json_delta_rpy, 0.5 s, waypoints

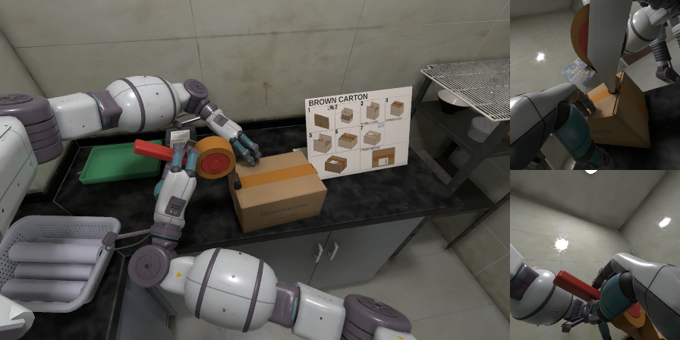R 510 369 283, 85 52 -5, 36 -52 77, 16, tips 24 40 153, 31 75 154, 5 78 154. L 714 285 134, 7 -40 -91, 36 86 -36, 90, tips 21 -2 153, 30 -113 155, 5 -113 154. Base. Head 20 46. Camera 155 28 701, 65 24 -72, 35 -94 0

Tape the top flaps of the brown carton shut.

{"right": {"position": {"x": -5.6, "y": 10.3, "z": -16.3}, "rotation": {"roll": -15.2, "pitch": -9.2, "yaw": 2.1}, "grip": 0.00, "thumb": {"thumb_x": 15.0, "thumb_y": 36.0, "thumb_z": -15.0}, "index": {"index_x": -2.0, "index_y": -18.0, "index_z": -7.0}, "middle": {"middle_x": 1.0, "middle_y": -14.0, "middle_z": -6.0}}, "left": {"position": {"x": 0.1, "y": 1.3, "z": -8.7}, "rotation": {"roll": 1.6, "pitch": -0.6, "yaw": -0.1}, "grip": 0.63, "thumb": {"thumb_x": 0.4, "thumb_y": -0.3, "thumb_z": -0.8}, "index": {"index_x": 1.1, "index_y": 10.0, "index_z": 0.6}, "middle": {"middle_x": 0.0, "middle_y": -0.2, "middle_z": 0.0}}, "base": {"forward": -0.1, "left": 0.1, "turn_left": 0.0}}
